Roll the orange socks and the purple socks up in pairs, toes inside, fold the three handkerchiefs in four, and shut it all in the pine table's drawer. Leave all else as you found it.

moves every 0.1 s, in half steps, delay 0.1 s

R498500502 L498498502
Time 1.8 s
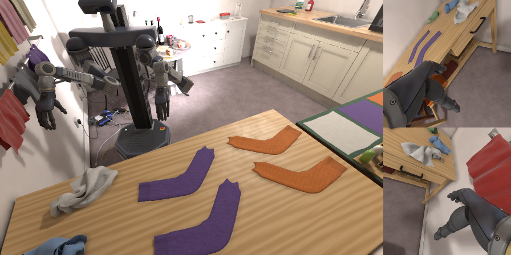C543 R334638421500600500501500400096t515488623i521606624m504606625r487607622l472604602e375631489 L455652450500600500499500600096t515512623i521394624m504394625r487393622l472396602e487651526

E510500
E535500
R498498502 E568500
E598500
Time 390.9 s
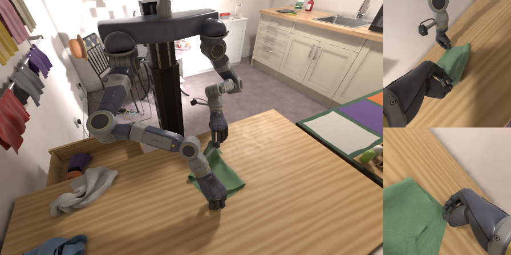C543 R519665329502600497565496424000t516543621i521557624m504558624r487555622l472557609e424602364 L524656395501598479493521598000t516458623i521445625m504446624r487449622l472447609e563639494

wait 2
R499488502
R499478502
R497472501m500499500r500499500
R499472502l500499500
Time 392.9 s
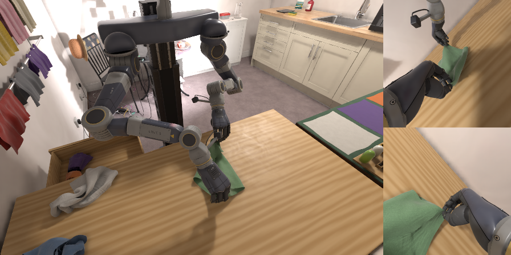C543 R521651328505600494564493424000t516543622i520556625m504555624r487552622l472554609e423596362 L527651395502597477493523597000t516458623i521445625m504446624r487449622l472447609e563639493

R519452497494500493500e509480495 L520454500496500500500
R519454497494500493500e510478493 L520456500496500500500e488510488
R519454497492498492500 L520454500495500498500e488512484
R519454497492498494500 L519454502495500498500e493510477
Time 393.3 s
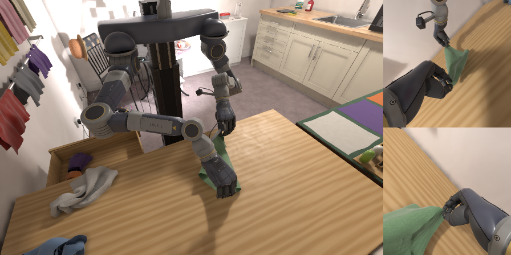C543 R526641327509599489564486425000t516543622i520556625m504555624r487552622l472554609e425592361 L531641394501597474493526596000t516458623i521445625m504446624r487449622l472447609e561640491

R519452496493500495500 L517454501496500500500e499506473
R519454497494500493500 L520456500496500500500
R519454497494498493500 L521456498496500500500
R519454497492498494500 L520454500496500500500
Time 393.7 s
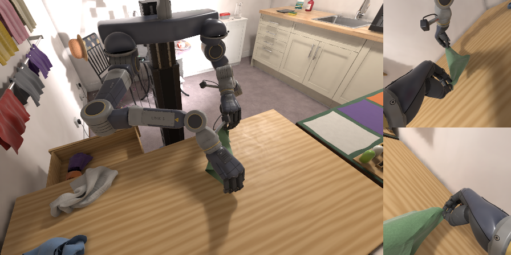C543 R530631326514598484564479426000t516543622i520556625m504555624r487552622l472554609e427588360 L536631394502596470493530595000t516458623i521445625m504446624r487449622l472447609e561642486

R519454497492500494500 L520454500495500498500
R519454497493500495500 L520454500495500498500
R517454497493500495500e514476498 L520454500496500500500
R519454497492498492500 L520454500496500500500
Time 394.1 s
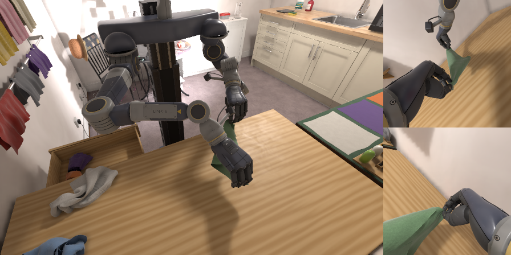C543 R535621324518596479564472428000t516543622i520556625m504555624r487552622l472554609e430585360 L540621393502594467493533594000t516458623i521445625m504446624r487449622l472447609e568638480

R519454497492498492500 L520454500496498500500
R517454497494500493500 L520454500496498500500
R517454497493500495500 L518454499495500498500
R513464499493500495500 L513464499
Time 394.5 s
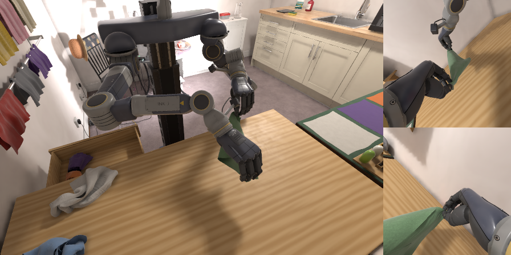C543 R540611323523594474563466430000t516543622i520556625m504555624r487552622l472554609e432581360 L545611393502593464493536593000t516458623i521445625m504446624r487449622l472447609e577631474

L506484501
R499496502
hold
hold
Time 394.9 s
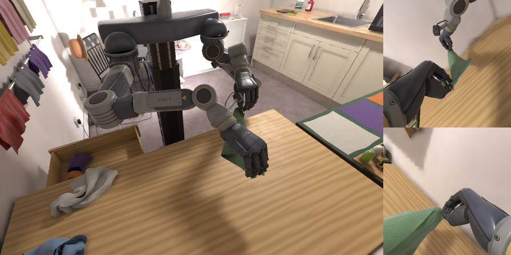C543 R542606323525593472562462431000t516543622i520556625m504555624r487552622l472554609e434580360 L547607393503593463493537592000t516458623i521445625m504446624r487449622l472447609e580628473

hold
hold
R496498500
L498498504
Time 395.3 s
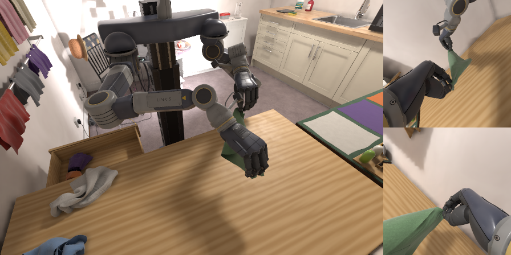C543 R542607323525593472562462431000t516543622i520556625m504555624r487552622l472554609e434580360 L547607393503593463493537592000t516458623i521445625m504446624r487449622l472447609e580628473

hold
hold
hold
hold
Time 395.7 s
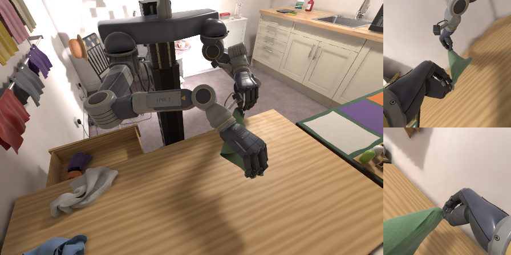C543 R541606322525593472562462431000t516543622i520556625m504555624r487552622l472554609e434580360 L547607393503593463493537592000t516458623i521445625m504446624r487449622l472447609e580628473

hold
hold
hold
hold
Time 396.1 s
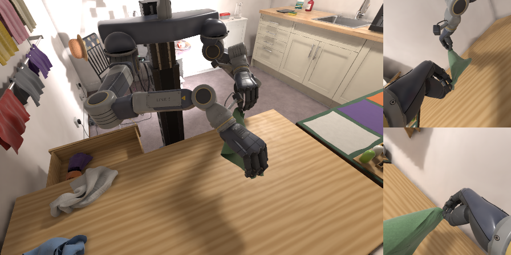C543 R541606322525593472562462431000t516543622i520556625m504555624r487552622l472554609e434580360 L547607393503593463493537592000t516458623i521445625m504446624r487449622l472447609e580628473

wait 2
R497496503 L496502498
R492480512495500496500e489492500 L494516484496500500500
R487464520489500491500 L492532468491500500500
R482458525488500488500 L490540463491500500500
R481456524488500488500 L490540463492500499500
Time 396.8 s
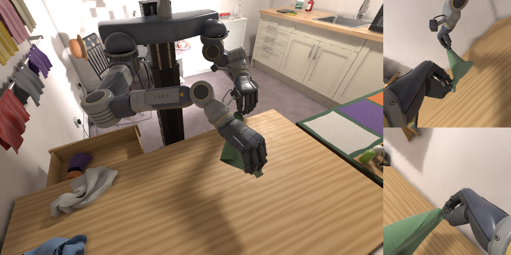C543 R540603325528591468561458433000t516543622i520556625m504555624r487552622l472554609e431579359 L546610389503592460493540591000t516458623i521445625m504446624r487449622l472447609e576632474

R483456523488500488500 L491540461492500499500e452530520
R485456524488500488500 L493540462490500498500e454526519
R485458524488500488500 L493540462490500498500e453528516
R483458523487500490500 L491540461491500500500
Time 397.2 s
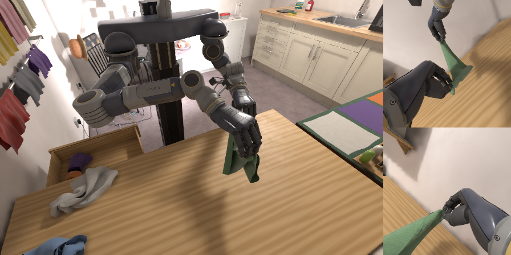C543 R537593329536584460556446437000t516543622i520556625m504555624r487552622l472554609e426578359 L545619380503589454494546589000t516458623i521445625m504446624r487449622l472447609e565640478

R483456523487500490500e482494501 L491538461491500500500e476510505
R483456523488500488500e484494502 L492540464492500499500e459518508
R485456524488498488500e487498501 L492540464492500499500e452520505
R484458526488500488500e488500501 L490540463489500500500e462516503
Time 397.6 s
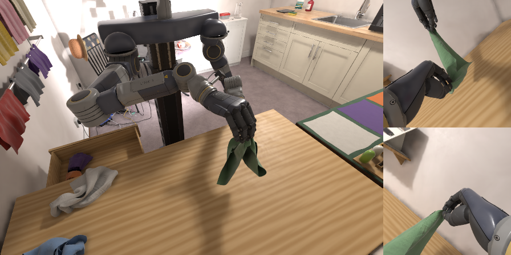C543 R534583334543577452551436443000t516543622i520556625m504555624r487552622l472554609e422578360 L543628371504586449494551586000t516458623i521445625m504446624r487449622l472447609e557644480

R485458524488500488500i500495499 L491540461489500500500e471512500
R486460522489500491500 L494538464492500499500
R492476514493500495500 L496522481496500500500
Rl500499500 L498506495
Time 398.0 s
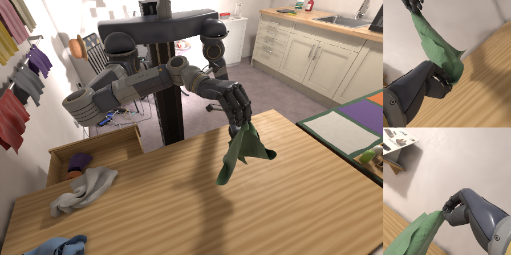C543 R531574338549568446546427450000t516543622i521556625m504555624r487552622l472554609e420577360 L541637362504582443494557582000t516458623i521445625m504446624r487449622l472447609e550647480

R498498504t501506498
hold
Rm500499500
hold
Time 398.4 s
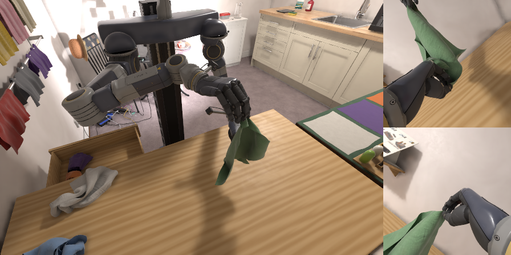C543 R531573339549567445545426450000t516543622i521556625m504555624r487552622l472554609e419577360 L541638361504582443494557582000t516458623i521445625m504446624r487449622l472447609e549647480

hold
Ri500495498 L501498503
hold
hold
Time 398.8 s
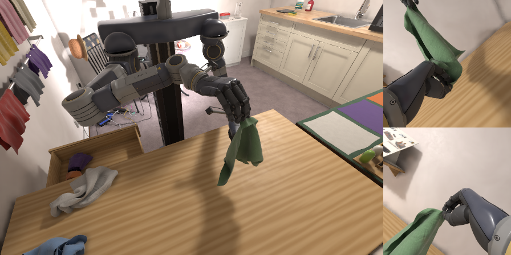C543 R531573339549567445545426450000t516543622i521556625m504554624r487552622l472553609e419577360 L541638361504582443494557582000t516458623i521445625m504446624r487449622l472447609e549647480

hold
Rt500506498
hold
hold
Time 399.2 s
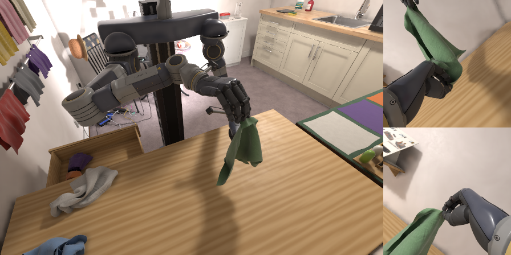C543 R531573339549567445545426450000t516543622i521556625m504554624r487552622l472553609e419577360 L541638361504582443494557582000t516458623i521445625m504446624r487449622l472447609e549647480

hold
hold
hold
hold
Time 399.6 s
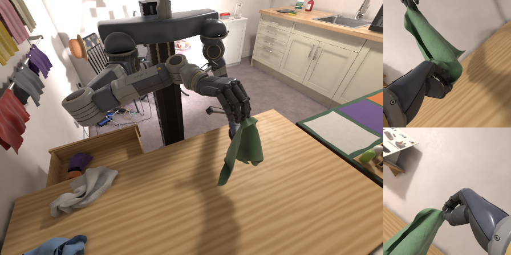C543 R531573339549567445545426450000t516543622i521556625m504554624r487552622l472553609e419577360 L541638361504582443494557582000t516458623i521445625m504446624r487449622l472447609e549647480

hold
hold
L500500504t500495498i499505498l500499500
L499498506t500501500i499500500m500497501r500495500l500495500
L499496508t499507501i500496500m500494501r500492500l501494500
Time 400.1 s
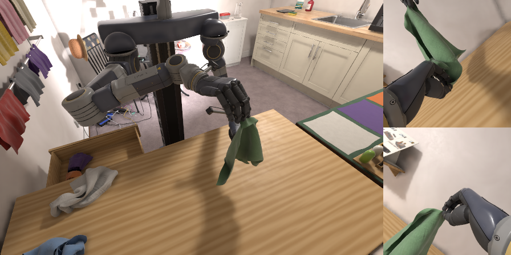C543 R531573339549567445545426450000t516543622i521556625m504554624r487552622l472553609e419577360 L541638361504582443494557582000t516459623i521445625m504446624r487449622l472447609e549647480

L500498509t500509501i500494500m500493501r500490500l500491500
L501498507t500510502i500492501m500493501r500491500
L502498505t500506501i500495501l500493500
L508496506504502511500t500504500i500496500m500496500r500496500l500494500
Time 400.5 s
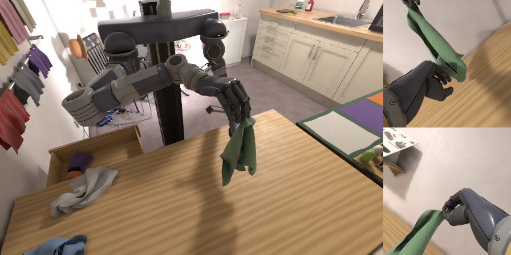C543 R531573339549567445545426450000t516543622i521556625m504554624r487552622l472553609e419577360 L542638362504582443494557582015t515468624i521438626m504438625r487438622l472438609e548647481

L513494506507506523500t500503500r500497500l500495500
L515494505509508528500t500503500i500497500m500497500r500497500l500496500
L517492505511508529500t500504500i500496500m500497500r500497500l500497500
L517492505512508527500i500497500
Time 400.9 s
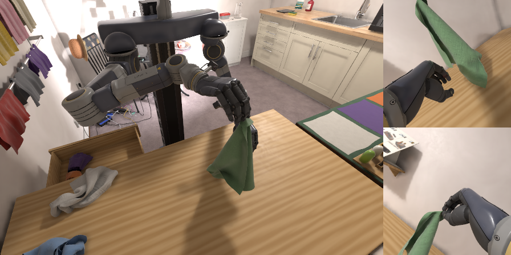C543 R531573339549567445545426450000t516543622i521556625m504554624r487552622l472553609e419577360 L544637363488585448488551585022t515472624i521434625m504434625r487434622l473432609e556644481

L519490506510508526500t500503500i500497500m500497500r500497500l500497500
L523490508509506528500
R499498502 L525490509509506528500t500503500i500497500m500497500r500497500l500497500
L525490509511508529500i500498500
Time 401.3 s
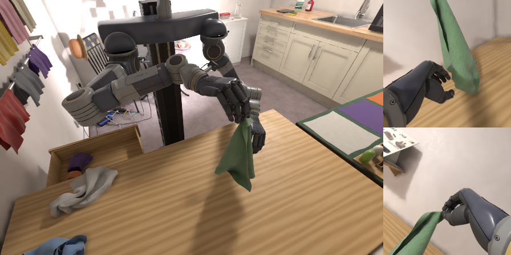C543 R531573339549567445545426450000t516543622i521556625m504554624r487552622l472553609e419577360 L548635365467584456484540590029t515475624i521431625m504431625r487430622l473428609e567639480

L525490509511508529500t500503500i500497500m500497500r500497500l500497500
L525490509509508528500e529476498
L523490508509506528500t500503500i500497500m500497500r500497500l500497500
L523490508510506526500
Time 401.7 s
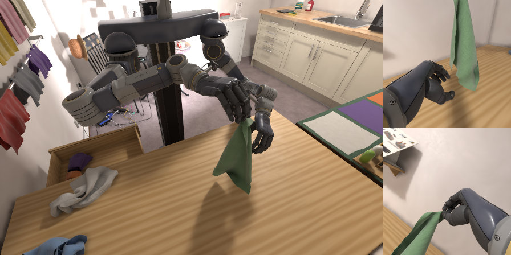C543 R531573339549567445545426450000t516543622i521556625m504554624r487552622l472553609e420577360 L553633367447578466482529594035t515478624i521428625m504428625r487427622l472425609e574633480

L523490508510508526500t500503500i500497500m500497500r500497500l500497500
L521490507511508529500
L519492506511508529500t500503500i500497500m500497500r500497500l500497500
L519494506509508528500
